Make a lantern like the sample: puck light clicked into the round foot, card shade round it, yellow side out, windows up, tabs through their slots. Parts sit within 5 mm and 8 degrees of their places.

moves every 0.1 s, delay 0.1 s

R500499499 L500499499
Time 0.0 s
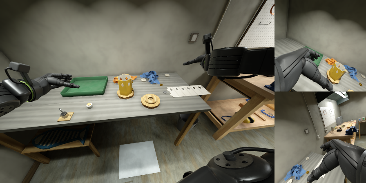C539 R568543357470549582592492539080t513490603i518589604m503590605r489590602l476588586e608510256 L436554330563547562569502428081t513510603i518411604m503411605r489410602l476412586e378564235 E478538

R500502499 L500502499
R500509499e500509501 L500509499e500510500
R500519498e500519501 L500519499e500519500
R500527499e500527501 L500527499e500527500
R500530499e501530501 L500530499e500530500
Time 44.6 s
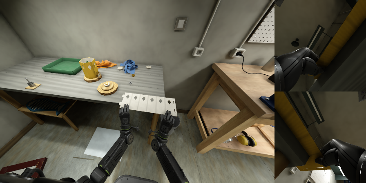C542 R551626335549486586493401488000t513535604i520544605m505544605r492534555l482533550e557635232 L484626349489486598498599514000t513466604i520457606m505457605r492466555l482467550e450635248 E509542

R500497499499500496500t510543462i493474483m499476482l501500498 L500497499501500504500t509456462i490528482m498524482r500500498l500500498
R499492499497500488500r500500498 L500492499502500511500r500500498l500500498e485499502
R499487499496500481500r500500498l501501498 L500488499502499518500r500500498l500500498e474498504
R498484499495500477500r500500498l500500498 L501485499502499522500i490528481r500500498l500500498e469497505
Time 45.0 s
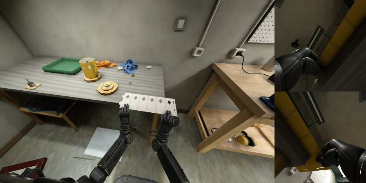C542 R551625335548485586489401489000t513537603i520544605m505544604r492533552l483533547e559635232 L483625349490485598495599515000t513464603i520458606m505457605r492466552l482467547e449635248 E509542

R497482499495500476500 L502484499503499524500
R497481500494500475500t508542463r500500498l500500498 L503483498503500525500r500500498l500499498
R495479500494500475500e527496493 L505481498504500525500
R493477500495500475500 L506478498504500525500
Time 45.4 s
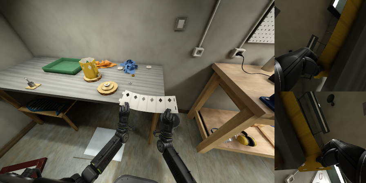C542 R550620335544479587464407495000t513537603i520544605m505544604r492533550l482533545e566634229 L484620349493480598470594517000t512465604i520458605m505457605r492466550l482466545e439634249 E509542

R491475501496500475500r500501499l500501499 L508475498504500525500t510456462r500499498l500499499
R489474501496500475500 L510474497504500524500
R488474501496500475500 L512474496505500524500
R486474501496500475500 L513475496505500525500
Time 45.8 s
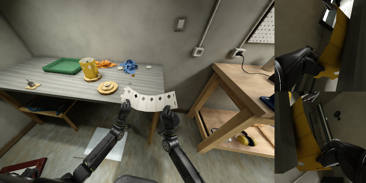C542 R548612336537472589439421500000t513537603i520544605m505544604r492534549l482534544e574633227 L487612349500475597445581521000t513465604i520459605m505457605r492465548l482465543e432632249 E509542

R486477501496500475500r500501499l500501499 L514478496505500525500r499499499
R486482502496500475500 L512482497505500525500
R487486502495500475500 L511486497505500525500
R488489502495500475500 L511489497505500525500
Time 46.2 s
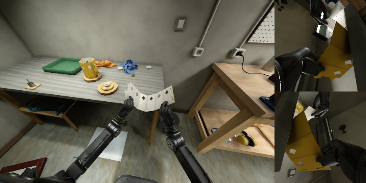C542 R543604337529467590420441504000t513537603i520544605m505543604r492535548l482535543e579631227 L491605348507471595425561525000t513465604i520459605m505457605r491465547l482465543e425630252 E509542

R488490501495499475500r499501499 L512490497504500525500
R487492501495499475500 L512492497504500525500
R487493501496500475500 L512493497504500525500
R486494502496500475500 L513493497505500525500
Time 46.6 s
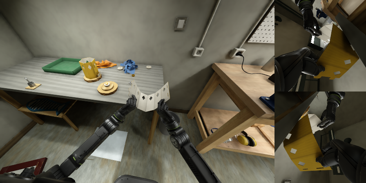C542 R539601338519466592406466506000t513537603i520544605m505543604r491536547l482535543e585629228 L495602347516469594411537527000t513465604i520459605m505458605r491464547l482465543e418627256 E509542

R486494502496500475500 L513494496505500525500
R485495502495500475500 L514495497504500525500
R485496502495500475500 L514496497504500525500
R485497502495500475500 L514497497504500525500
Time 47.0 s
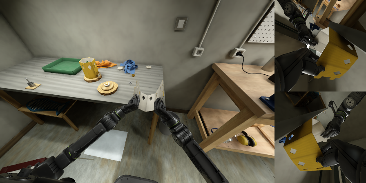C542 R534599338509466594400494507000t513537603i520544605m505543604r491536547l482535543e590626232 L500600346524470592404509528000t513465604i520459605m505458605r491464547l482465543e412622262 E509542

R487498501495500475500 L511498497505501525500
R491498500496500475500t508542464i492473482m498477483e517485521 L506500498505501525500
R495499500496500475500e519483521 L502501498505500525500
R496499500495499475500e519481523 L499501499504500525500
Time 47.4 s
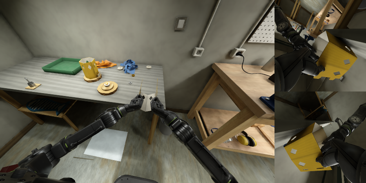C542 R529599339500470595403522507000t513537603i520544605m505543604r491536547l482535543e595622238 L504600345533473591406481528000t513465604i520458605m505458605r491464547l482465543e406614272 E509542

R497499500495499475500 L498502499504500526500e485466527
R498499500495500475500 L498502500504500526500
R498499499495500475500 L498503500504500526500
R498499499495500475500 L498503499505500525500
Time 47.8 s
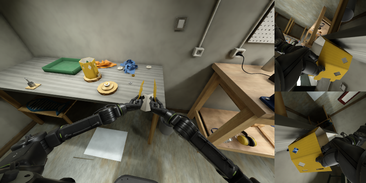C542 R527599339492476597413548505000t514536603i520544605m505543604r491536547l482535543e600617246 L504601345539479590415454526000t514465604i520458606m505458604r491464547l482465543e401603280 E509542

R498499499495500475500 L498503499505500525500
R498499500495500475500 L498503499504500525500t508456462i490529480m497522483r500499500
R498500500495500475500 L498503499504500525500
R498500500495500475500 L498504500504500525500
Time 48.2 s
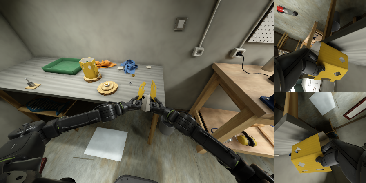C542 R527599339487484598429571502000t514537603i520544605m505543604r491536547l482535543e603610254 L504602345544486589431431523000t514465604i520458606m505458604r491464547l482465543e400594287 E509542

R498500499496499480500 L498503499503500520500
L499501499502500513500
R500499499499500494500
hold
